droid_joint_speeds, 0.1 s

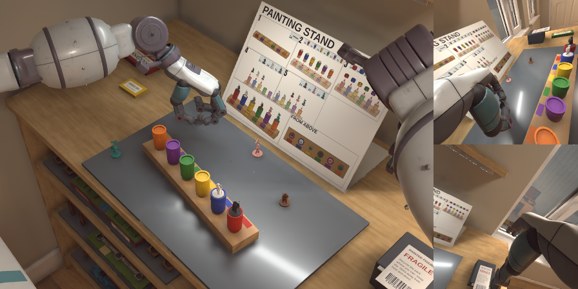R joints 105 55 -92 115 54 -74 72, 705 -207 400, 12 1 -99, 99 -10 12, 119, tips 21 -14 152, 30 130 154, 6 130 155. L joints 40 49 -33 84 84 -63 -30, 686 334 71, -12 -16 -98, -73 68 -2, 8, tips 24 -36 133, 26 -75 135, 9 -54 87. Torso joints 561. Camera 55 -473 997, 46 55 -70, 76 -65 0

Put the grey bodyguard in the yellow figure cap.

[0.00, 0.00, 0.00, -0.01, 0.00, 0.00, 0.00, 0.00, 0.000, 0.000, 0.000, 0.000, 0.000, 0.000, 0.000, 0.000, 0.000, -0.32, 0.21, 0.03, 0.87, -1.07, 0.38, 1.98, 0.95, 0.000, 0.000, 0.000, 0.000, 0.000, 0.000, 0.000, 0.000, 0.000, 0.000]
